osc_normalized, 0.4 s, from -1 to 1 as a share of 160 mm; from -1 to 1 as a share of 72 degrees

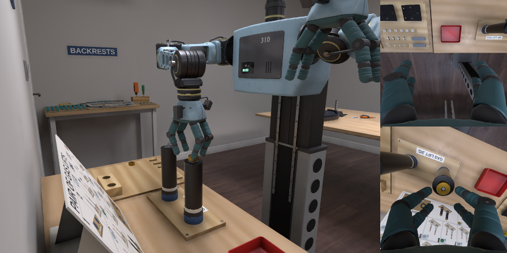R 434 84 214, 0 0 -100, -33 94 0, 40, tips 19 -28 131, 19 28 132, -19 28 131, -19 -28 131. L 321 372 412, 0 0 -100, 0 -100 0, 112, tips 19 66 131, 19 -66 131, -19 -66 131, -19 66 131. Base. Camera 758 632 416, -50 -84 -21, -86 51 0

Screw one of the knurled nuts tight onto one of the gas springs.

[0.019, 0.006, 0.003, 0.000, 0.000, 0.000, 0.35, 0.002, 0.007, 0.000, 0.000, -0.013, -0.006, 0.000, -0.007, 0.000, 0.000, 0.006, 0.000, 0.000, 0.000, 0.000, 0.000, 0.000, 0.000, -1.00, 0.000, 0.000, 0.000, 0.000, 0.000, 0.000, 0.000, 0.000, 0.000, 0.000, 0.000, 0.000, 0.000, 0.000, 0.000]
